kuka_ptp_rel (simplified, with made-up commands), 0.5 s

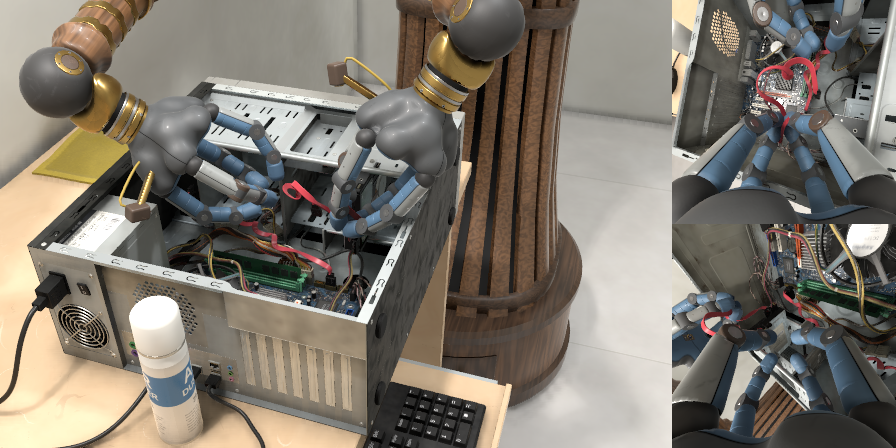R joints 25 52 -54 44 89 -100 147, 738 -138 139, -36 69 -62, -78 -59 -21, 36, tips 0 -28 179, 28 0 179, 0 28 179, -28 0 179. L joints -59 58 93 91 -24 -88 17, 767 -2 143, 31 -47 -83, -65 -74 18, 6, tips 0 13 180, 11 0 181, 1 -12 180, -11 0 179. Torso joints 447. Camera 1497 262 719, -74 -29 -60, -34 94 -3

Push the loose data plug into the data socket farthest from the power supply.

R: PTP_REL {A1 -4.14, A2 0.70, A3 -1.20, A4 -3.01, A5 1.93, A6 1.66, A7 0.72}
L: PTP_REL {A1 -0.04, A2 -0.02, A3 0.02, A4 -0.05, A5 0.00, A6 0.08, A7 0.02}
L: GRIP(0.0)
